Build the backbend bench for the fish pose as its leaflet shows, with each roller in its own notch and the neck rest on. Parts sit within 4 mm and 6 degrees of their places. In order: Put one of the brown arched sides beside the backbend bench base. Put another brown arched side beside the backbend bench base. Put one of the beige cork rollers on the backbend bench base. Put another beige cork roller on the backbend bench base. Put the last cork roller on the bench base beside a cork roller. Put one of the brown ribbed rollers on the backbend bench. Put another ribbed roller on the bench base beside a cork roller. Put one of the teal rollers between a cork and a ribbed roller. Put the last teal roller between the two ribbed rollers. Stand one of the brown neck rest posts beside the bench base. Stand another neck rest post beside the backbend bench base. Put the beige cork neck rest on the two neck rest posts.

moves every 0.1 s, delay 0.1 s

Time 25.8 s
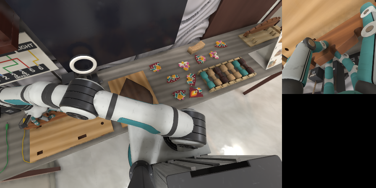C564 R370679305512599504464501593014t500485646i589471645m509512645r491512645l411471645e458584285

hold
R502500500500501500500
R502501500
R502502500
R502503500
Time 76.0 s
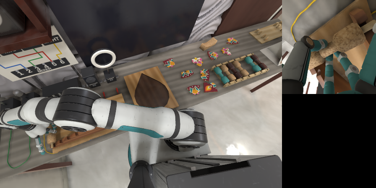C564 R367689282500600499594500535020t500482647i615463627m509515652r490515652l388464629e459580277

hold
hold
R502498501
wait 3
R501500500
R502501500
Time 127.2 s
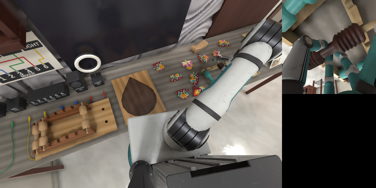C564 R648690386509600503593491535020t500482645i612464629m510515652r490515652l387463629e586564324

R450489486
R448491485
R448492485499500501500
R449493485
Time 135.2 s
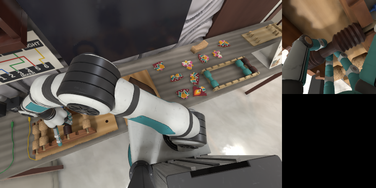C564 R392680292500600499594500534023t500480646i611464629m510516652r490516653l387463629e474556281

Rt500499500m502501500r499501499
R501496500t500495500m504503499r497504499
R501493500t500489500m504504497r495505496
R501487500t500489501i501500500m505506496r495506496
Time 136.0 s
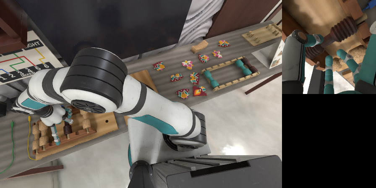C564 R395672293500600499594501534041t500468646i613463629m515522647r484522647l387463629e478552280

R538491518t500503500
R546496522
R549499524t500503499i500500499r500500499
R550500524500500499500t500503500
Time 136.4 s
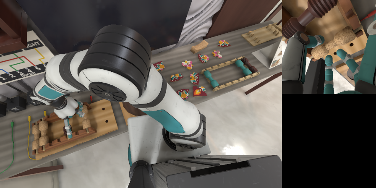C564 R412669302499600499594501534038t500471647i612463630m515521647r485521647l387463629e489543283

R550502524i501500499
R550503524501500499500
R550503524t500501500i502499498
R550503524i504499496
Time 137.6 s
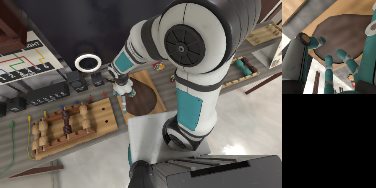C564 R480674335502600500594498534036t500474647i611464631m515521647r485521646l387463629e521530290

R550503523
R551503522
R552504521
R552503521501500498500
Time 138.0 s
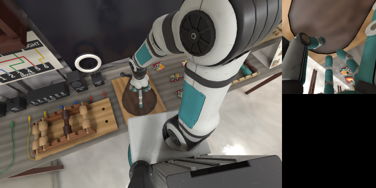C564 R502676345502600500594498534036t500474647i611464631m515521647r485521646l387463629e528530292

R552503520
R552504519
R553504518
R553503518
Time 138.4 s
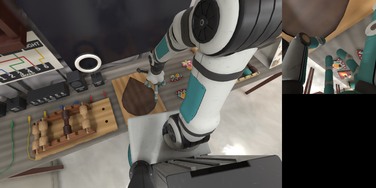C564 R525677353503600500594497535036t500474647i611464631m515521647r485521646l387463629e534531296

R553503517501500498500
R554503516
R554504516
R554504516501500498500
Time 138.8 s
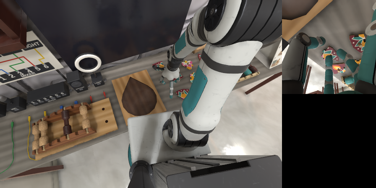C564 R545679359504600501594496535036t500474647i611464631m515521647r485521646l387463629e539532300

R554503515
R554503515
R554503515
R554503515
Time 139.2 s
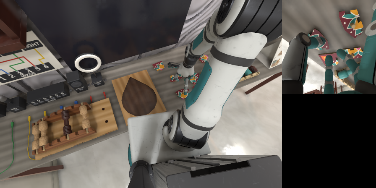C564 R568681365504600501594495535036t500474647i611464631m515521647r485521646l387463629e548535307

R554503516501500498500
R554504516
R553504515
R553503515
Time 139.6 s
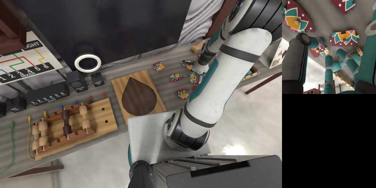C564 R592683372505600502594494535036t500474647i611464631m515521647r485521646l387463629e558540313

R554503515
R553503515501500498500
R553503514
R553503514
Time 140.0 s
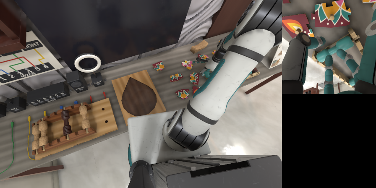C564 R615684379506600502594493535036t500474647i611464631m515521647r485521646l387463629e570548318

R552503514
R552503514
R552503513
R551503513
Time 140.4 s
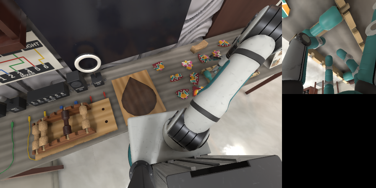C564 R639686385506600502594493535036t500474647i611464631m515521647r485521646l387463629e582558322

R549503513501500498500
R542502511
R534501508
R519500504
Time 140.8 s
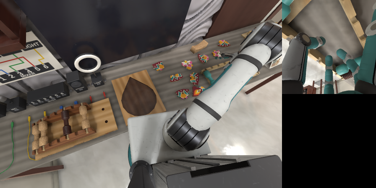C564 R659688391507600503594492535036t500474647i611464631m515521647r485521646l387463629e592572326

hold
hold
hold
hold
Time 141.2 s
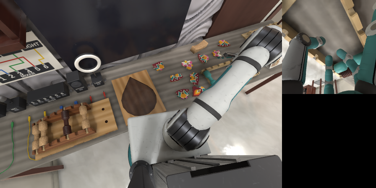C564 R662688391508600503593492534036t500474647i611464631m515521647r485521646l387463629e594576326

hold
hold
R498498499
hold
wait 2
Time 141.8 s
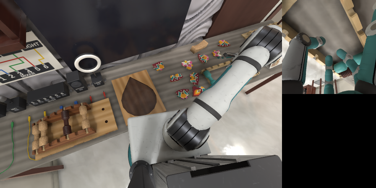C564 R662688391508600503593491534036t500474647i611464631m515521647r485521646l387463629e594575326

R506500501
R511500502
R508500501
hold
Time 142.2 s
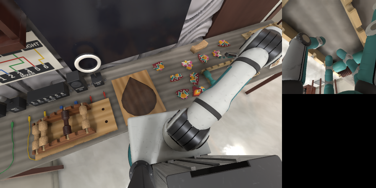C564 R665688392508600503594492534036t500474647i611464631m515521647r485521646l387463629e595578327

hold
R499498499
B500499500
B501493500
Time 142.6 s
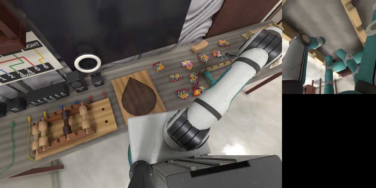C564 R665688392508600503593491534036t500474647i611464631m515521647r485521646l387463629e595579327

B504481500
B507467500
B509455500
B511447500
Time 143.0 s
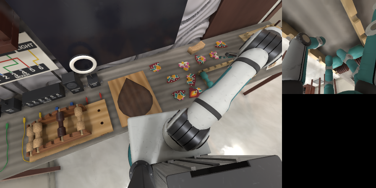C564 R666688392508600503593491534036t500474647i611464631m515521647r485521646l387463629e594579326

B512442500
B511442500
B511445501
B510452501
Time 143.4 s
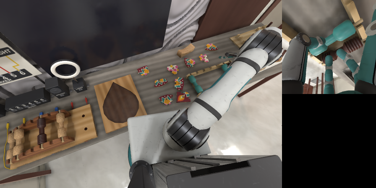C564 R665689392508600503593492534036t500474647i611464631m515521647r485521646l387463629e592579326

B508461500
B505473500
B502487500
hold
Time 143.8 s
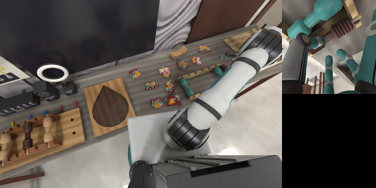C564 R664689392508600503593492535036t500474647i611464631m515521647r485521646l387463629e593578326

hold
hold
hold
hold
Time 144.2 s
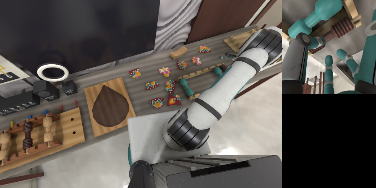C564 R665688392508600503593491534036t500474647i611464631m515521647r485521646l387463629e596578327

hold
hold
R500507499
R500517499
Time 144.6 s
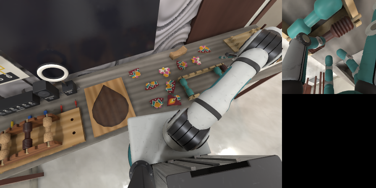C564 R665689392508600503593491534036t500474647i611464631m515521647r485521646l387463629e595579327

R500524498
R500525498
R500522499
R499516499
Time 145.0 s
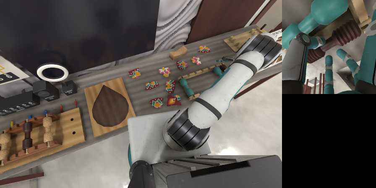C564 R665700392508600503594492534036t500474647i611464631m515521647r485521646l387463629e597584328

R499508499
hold
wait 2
Rt500507500i506498494m495493500r505493500
hold
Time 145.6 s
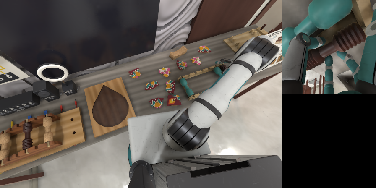C564 R665703392508600503593491534036t500474647i611464631m515521647r485521646l387463629e598587329

Ri505498494m495493500r505493500
Rt500505499m495493500r505493500
Rt500507498
Rt500509497i504499496m496493499r504493499
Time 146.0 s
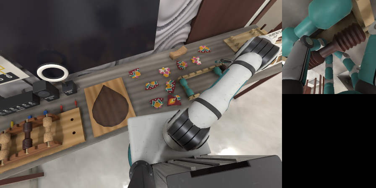C564 R666703392508600503593491534023t500479648i615463627m511515649r489516648l387463629e598587329

Rt500511495m497492499r503492499
Rt500512494
Rt500512493i501500499m497489497r502491499
Rt500512492r502488497
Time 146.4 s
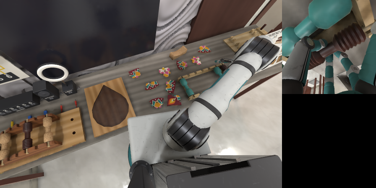C564 R666703392508600503593491534021t500481647i618462624m510515651r490515651l387463629e598587329

hold
hold
R499486499
R498472499
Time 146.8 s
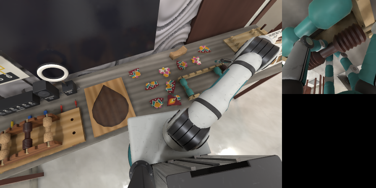C564 R665703392508600503593491534020t500482646i618462624m510515652r490515652l387463629e598587329

R494464498
R487466496
R475471493
R464477490
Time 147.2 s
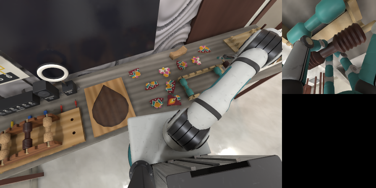C564 R663690391508600503593491534020t500482646i617462624m509515652r490515652l387463629e594577327

R456484488
R451489486500500501500
R448493486
R448496486
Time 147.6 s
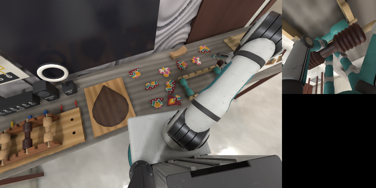C564 R645683387508600503593491535020t500482646i617462624m509515652r490515652l387463629e584561323

R448499486499500501500
R448500486
R448501486
R448500485
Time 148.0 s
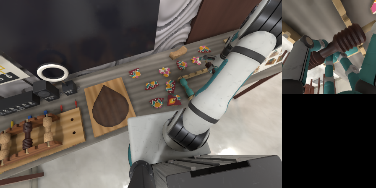C564 R622683381508600503594492534020t500482646i617462624m509515652r490515652l387463629e573550319

R448500485500500502500
R449501486
R449501486
R449500486
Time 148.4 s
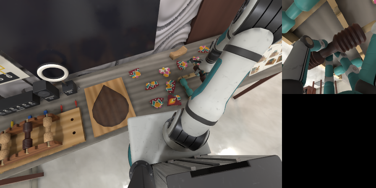C564 R599684375507600503594493534020t500482646i617462624m509515652r490515652l387463629e563543316

R448500486499500501500
R449501486
R449501486
R449501486
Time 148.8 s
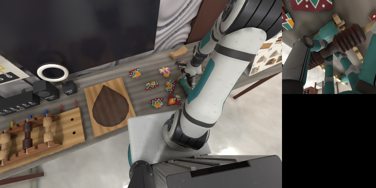C564 R574685369506600502594493534020t500482646i617462624m509515652r490515652l387463629e551538312

R449500486500500502500
R449501486
R449501486
R449501486
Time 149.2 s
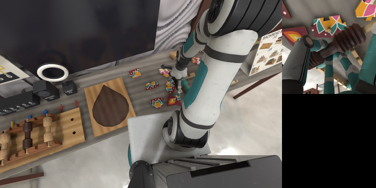C564 R554685364506600502594494534020t500482646i617462624m509515652r490515652l387463629e543536310

R449500486
R449501486499499502500
R449501486
R450501487
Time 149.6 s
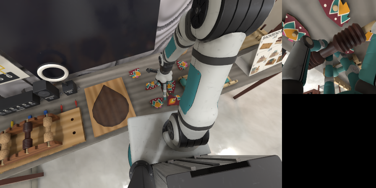C564 R531686358505600502594495535020t500482646i617462624m509515652r490515652l387463629e534535307

R451501487
R453501488
R460500489
R467500491
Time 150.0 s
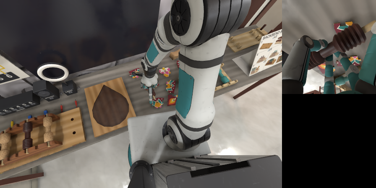C564 R509687352505600501593495535020t500482646i617462624m509515652r490515652l387463629e525535306

R476500494
R485499496
R493499498
hold
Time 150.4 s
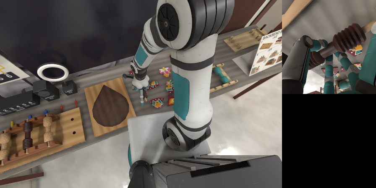C564 R498687349505600501593495535020t500482646i617462624m509515652r490515652l387463629e520536305

R501499500500500501500
hold
hold
hold
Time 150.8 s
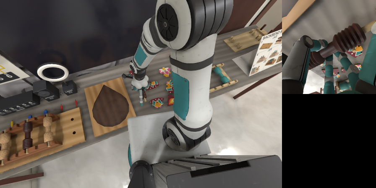C564 R497687349504600501594496535020t500482646i617462624m509515652r490515652l387463629e520536305

hold
hold
R502499499
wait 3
B499503500
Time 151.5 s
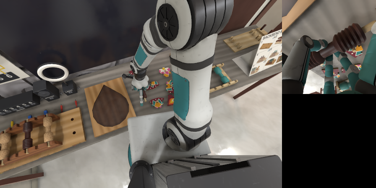C564 R497687349504600501594496535020t500482646i617462624m509515652r490515652l387463629e520536305

B498510500
B496520500
B494531500
B492540500
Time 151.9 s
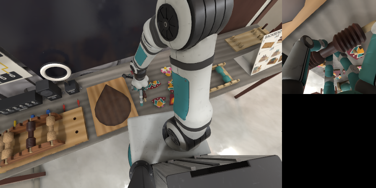C564 R497687349503600501594496535020t500482646i617462624m509515652r490515652l387463629e520536305

B491546500
B490549500
B489550500
B490550500
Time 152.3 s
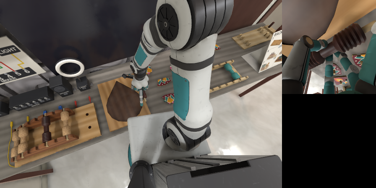C564 R497687349504600501594496535020t500482646i617462624m509515652r490515652l387463629e522536306

B491547501
B492541501
B493533500
B495524500
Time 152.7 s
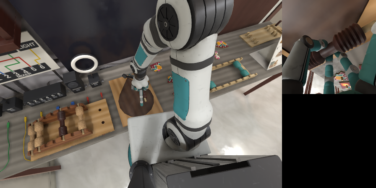C564 R498687349504600501594496535020t500482646i617462624m509515652r490515652l387463629e522536306

B497513500
hold
hold
hold
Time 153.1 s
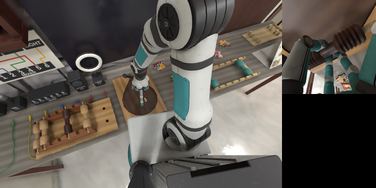C564 R498687349504600501594496535020t500482646i617462624m509515652r490515652l387463629e520536305

hold
hold
hold
hold
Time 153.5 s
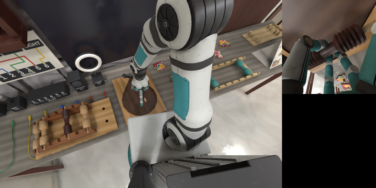C564 R497687349504600501594496535020t500482646i617462624m509515652r490515652l387463629e520536305

R499487498
R496476496
R487469492
R478469487
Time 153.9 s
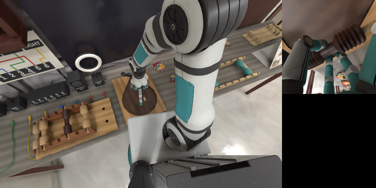C564 R496681348504600501594496535020t500482646i617462624m509515652r490515652l387463629e522534300

R468472483
R461478479
R457485477
R455489476499500501500
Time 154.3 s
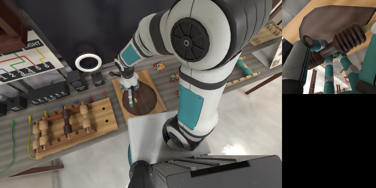C564 R480670341504600502593496535020t500482646i617462624m509515652r490515652l387463629e523530290

R454493476
R455495476
R455497475499500501500
R454497475
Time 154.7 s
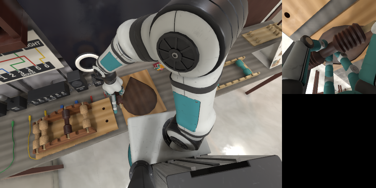C564 R457667329504600501594496535020t500482646i617462624m509515652r490515652l387463629e514532288

R454497476499500502500
R455497476
R455497476
R454497475
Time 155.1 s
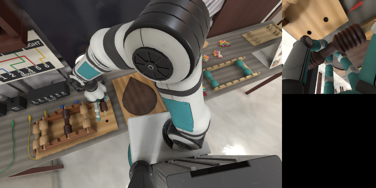C564 R439666320503600501594497535020t500482646i617462624m509515652r490515652l387463629e507534287

R454497475499500501500
R455496476
R455496477
R455497476499499502500
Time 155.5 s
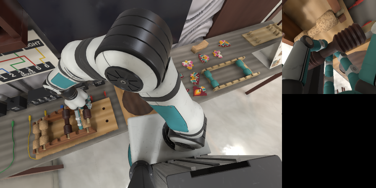C564 R419665309503600500594498535020t500482646i617462624m509515652r490515652l387463629e496539285

R455497476
R455496476
R455498476
R455500476
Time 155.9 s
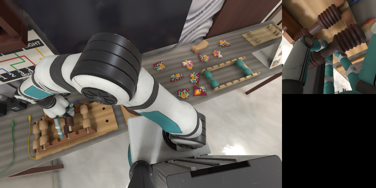C564 R398664299502600499593499536020t500482646i617462624m509515652r490515652l387463629e485546282

R456502476
R458505477
R464510480
R470514484
